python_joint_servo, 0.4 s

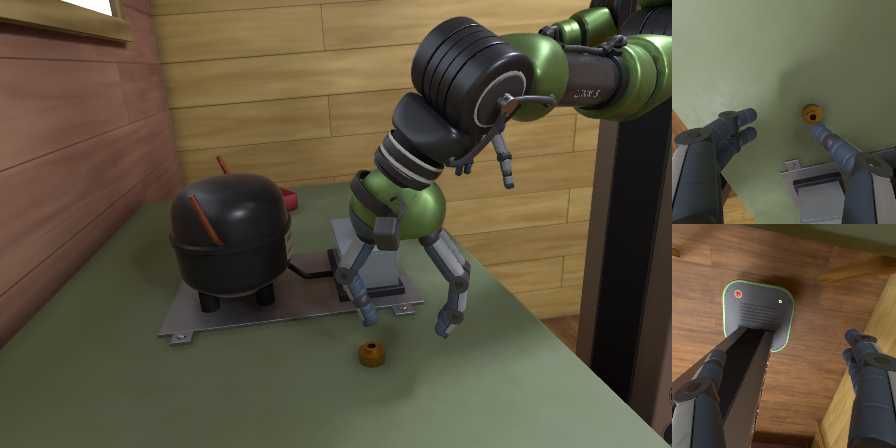R joints 2 -44 126 38 -94 72, 160 -156 911, 0 0 -100, 26 -97 0, 126, tips 0 -75 146, 12 74 147, -12 74 147. L joints 26 -3 99 29 -73 126, 463 356 909, -5 3 -100, 91 -42 -5, 59, tips 0 39 145, 12 -37 146, -12 -38 147. Torso joints 772. Base. Camera 564 766 1154, -8 -94 -32, -99 11 -8
right.servo_j([0.037, -0.777, 2.204, 0.664, -1.646, 1.250])
right.gripper.move(0.126)
right.move_thumb(0.000, -0.075, 0.146)
right.move_index(0.012, 0.074, 0.147)
right.move_middle(-0.012, 0.074, 0.147)
left.servo_j([0.451, -0.045, 1.719, 0.507, -1.266, 2.201])
left.gripper.move(0.059)
left.move_thumb(0.000, 0.039, 0.145)
left.move_index(0.012, -0.037, 0.146)
left.move_middle(-0.012, -0.038, 0.147)
torso.move(0.772)
base.move(0.000, 0.000, 0.000)

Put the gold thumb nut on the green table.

right.servo_j([0.036, -0.776, 2.204, 0.664, -1.646, 1.252])
left.servo_j([0.456, 0.031, 1.623, 0.558, -1.343, 2.171])
left.gripper.move(0.050)
left.move_thumb(0.000, 0.032, 0.145)
left.move_index(0.012, -0.032, 0.146)
left.move_middle(-0.012, -0.033, 0.147)
